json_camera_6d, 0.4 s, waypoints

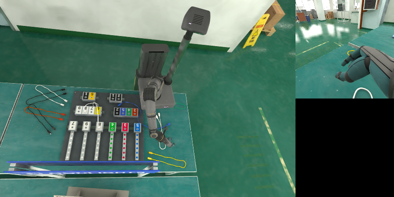R 199 341 1322, 54 7 84, 43 83 -35, 11, tips 12 22 105, 13 56 105, 6 36 62. Base. Camera 1366, 15 -46 -88
{"arm": {"position": [0.199, 0.341, 1.322], "rotation": [0.719, -0.554, -0.419, 0.434, 0.829, -0.352], "gripper": 0.011, "thumb": [0.012, 0.022, 0.105], "index": [0.013, 0.056, 0.105], "middle": [0.006, 0.036, 0.062]}, "base": [0.000, 0.000, 0.000]}

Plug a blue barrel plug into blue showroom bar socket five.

{"arm": {"position": [0.195, 0.353, 1.345], "rotation": [0.720, -0.554, -0.419, 0.432, 0.829, -0.354], "gripper": 0.012, "thumb": [0.012, 0.022, 0.104], "index": [0.014, 0.056, 0.106], "middle": [0.005, 0.036, 0.063]}, "base": [0.000, 0.001, 0.000]}
